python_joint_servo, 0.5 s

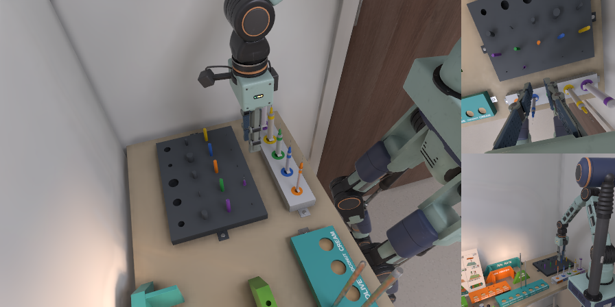R joints 16 32 18 112 -16 38 1, 479 -10 119, -1 0 -100, 18 -98 0, 28. Torso joints 392. Base. Camera 538 466 608, -1 -67 -75, -99 9 -6
arm.servo_j([0.280, 0.559, 0.316, 1.962, -0.273, 0.669, 0.023])
arm.gripper.move(0.028)
torso.move(0.392)
base.move(0.000, 0.000, 0.000)

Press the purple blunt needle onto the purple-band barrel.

arm.servo_j([0.155, 0.701, 0.273, 1.881, -0.313, 0.599, 0.130])
